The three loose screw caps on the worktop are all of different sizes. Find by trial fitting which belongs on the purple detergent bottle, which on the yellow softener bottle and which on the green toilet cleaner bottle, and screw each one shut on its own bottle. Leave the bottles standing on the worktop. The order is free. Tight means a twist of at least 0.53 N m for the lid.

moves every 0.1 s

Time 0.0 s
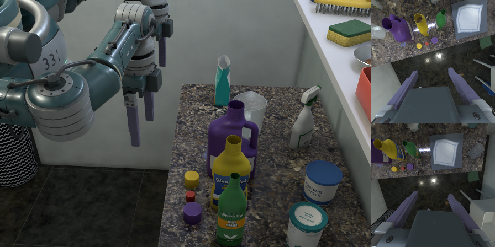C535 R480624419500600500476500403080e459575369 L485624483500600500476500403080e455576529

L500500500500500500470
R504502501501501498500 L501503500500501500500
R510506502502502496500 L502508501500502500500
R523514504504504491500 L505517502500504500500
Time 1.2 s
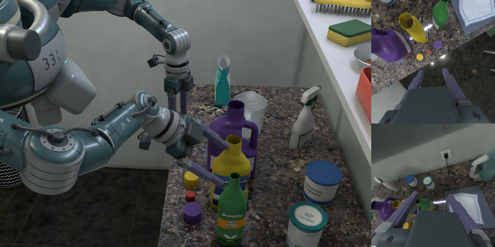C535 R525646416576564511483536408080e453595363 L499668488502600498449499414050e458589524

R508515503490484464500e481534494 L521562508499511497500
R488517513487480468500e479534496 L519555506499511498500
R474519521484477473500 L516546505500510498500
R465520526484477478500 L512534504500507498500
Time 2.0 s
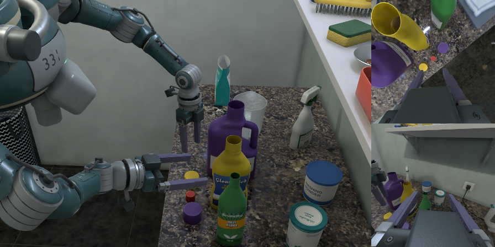C535 R509659429588526540541501409080e441612362 L507693491504600497435500424050e463602513

R495502504
hold
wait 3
R500501500 L500501500
R500506500e500506500 L500506500e502504499
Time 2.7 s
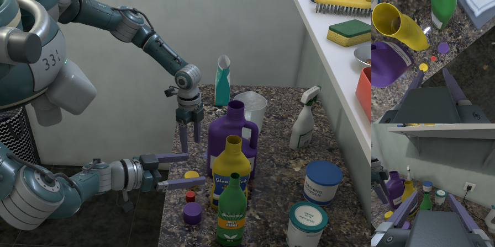C535 R508659430588526540542500409080e442613362 L507693491504600497435500424050e462602513

R500513500e500513500 L500513500e502511500
R500519500e500520499 L500519500e501518500
R500524500e499523500 L500524500e500523499
R500529500e498526503 L500529500e501527496
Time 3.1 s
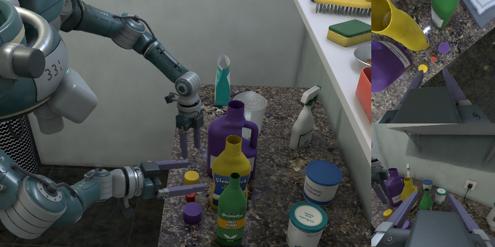C535 R508666430588526540542500409080e441619362 L507700491504600497435500424050e463608513

R499528500e499525502 L500527500e500526497
R499525500e499524501 L500524500e500524499
R500521500e500522499 L500521500e500521501
R500521500e500522499 L500522500e500522500
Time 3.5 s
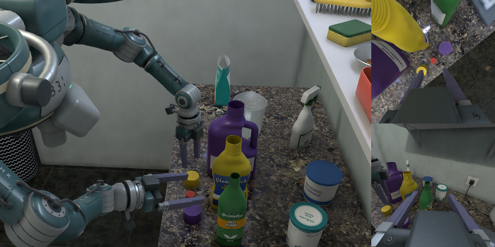C535 R508676430588526540542500409080e441629363 L507710491504600497435500424050e463618512

R500523500e501522500 L501523500e500523500
R500523500e500523500 L500523500e500524499
R500522500e500522500 L500522500e500522500
R500522500e500522500 L500522500e500522500
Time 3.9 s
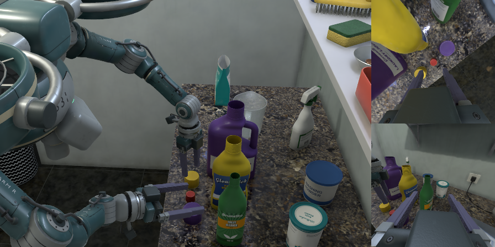C535 R508685430588526540542500409080e441637363 L507719491504600497435500424050e463627512

R500522500e501522500 L500522500e501522500
R500522500e501523499 L500522500e500522501
R500523500e500524499 L500523500e500523500
R500524500e500524500 L500524500e500524500
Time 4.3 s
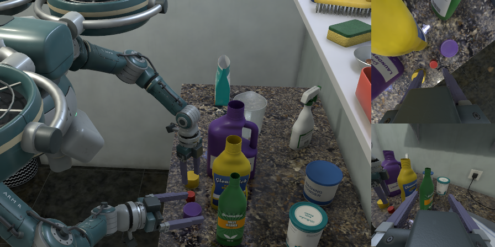C535 R508694430588526540542500409080e441646363 L507727491504600497435500424050e463636512

R500524500e500524500 L500524500e500524500
R500521501e501522499 L500521500e500523501
R500517500e502520497 L500517500e500520503
R500511500e502514497 L500511500e500514503
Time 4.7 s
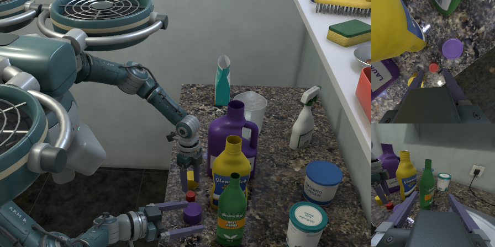C535 R508702430588526540542500409080e441655362 L507736491504600497435500424050e463644512

hold
R501501500
hold
hold
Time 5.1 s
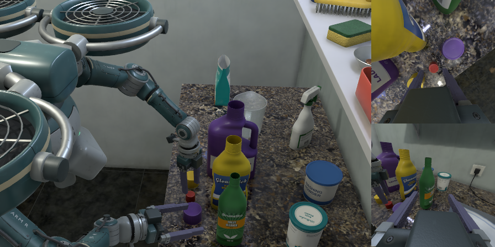C535 R508703430588526540542500409080e442656362 L507737491504600497435500424050e463646513

hold
L500506500
L500512500
L500520500
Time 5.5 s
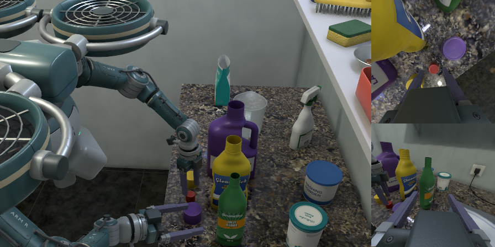C535 R508703430588526540542500409080e442657362 L507739491504600497435500424050e463647512

L500523500
L500524500
L500520500500500500500
L500515500
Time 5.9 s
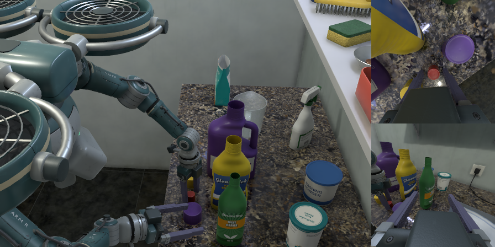C535 R508703430588526540542500409080e442657362 L507748491504600497435500424050e464652506

L500510500
hold
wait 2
L500500500500500500460
L500500500500500500460
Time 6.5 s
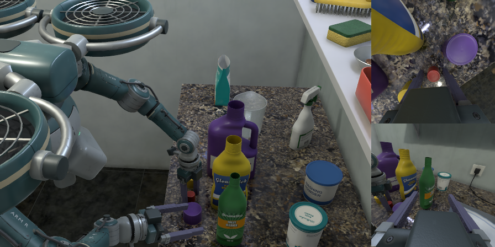C535 R508704430588526540542500409080e442657362 L507750491504600497435500424050e464654504

L500500500500500500460
hold
L500500500500500500460
L500500500500500500466
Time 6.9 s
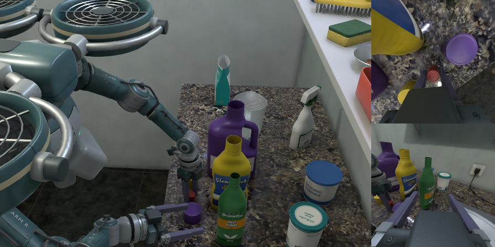C535 R508704430588526540542500409080e442657362 L507750491504600497435500424032e464654504

hold
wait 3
L500496500500499500500
L500492500500497500500
L501483500500494500500
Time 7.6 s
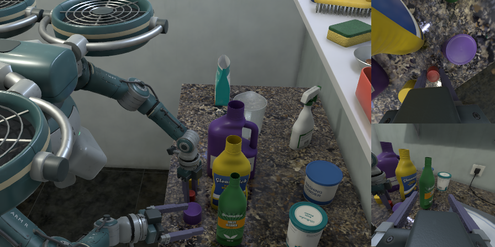C535 R508704430588526540542500409080e442657362 L507748491504600497437500423032e464653505

L502474498500491500500
L504463495500488500500
L507455490500485500500
L511447484499483500500
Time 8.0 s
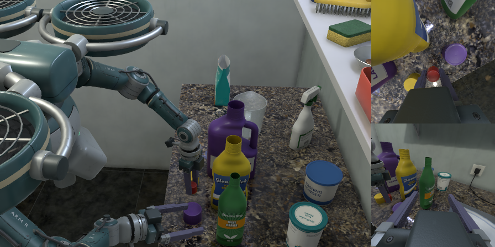C535 R508704430588526540542500409080e442657362 L509735489505600498449501414032e463646512

L514442480500482501500
L517439475500482501500
L520439471500482501500e518481490
L522439468499482500500e522481484
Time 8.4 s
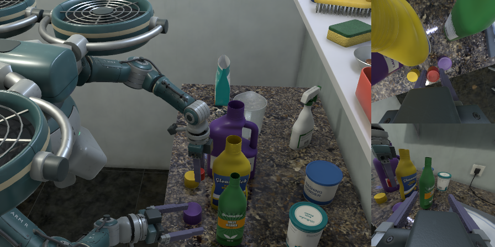C535 R508704430588526540542500409080e442657362 L515712481505600499471501404032e468639512

L523439467499481500500
L522441467500481501500
L522444467500482501500
L522451467500482500500
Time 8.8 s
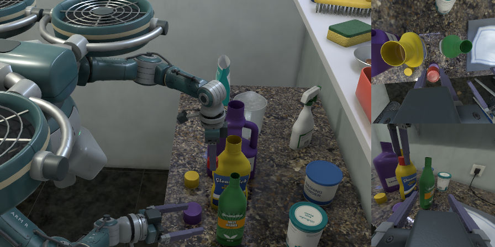C535 R508704430588526540542500409080e442657362 L524689468505600500495500400032e477632502

L522460468500482500500
L521471471500482500500
L519479473500483499500
L515488479500486499500
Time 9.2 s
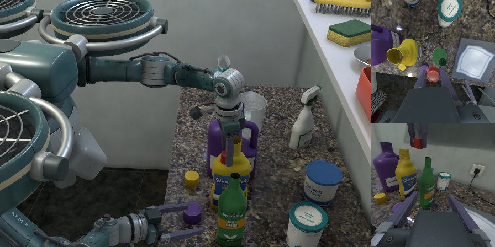C535 R508704430588526540542500409080e442657362 L531676456505600501519500402032e483625486

L512495483500489499500
L509499489500492500500
L506501492500495500500
L503500496
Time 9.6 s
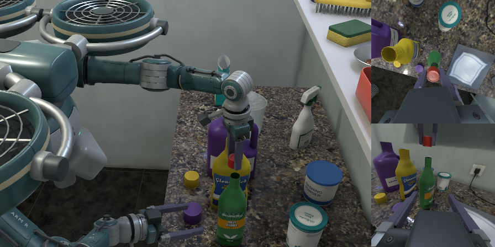C535 R508704430588526540542500409080e442657362 L535675451504600502531500405032e484622477

hold
hold
hold
L500503500499500497500
